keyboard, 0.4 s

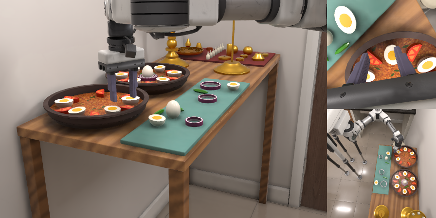R -111 320 982, -1 100 -1, -82 -1 -57, 48. Base. Camera 411, -1 35 94, 100 2 0

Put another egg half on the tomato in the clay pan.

> d71 f4 s19 e1
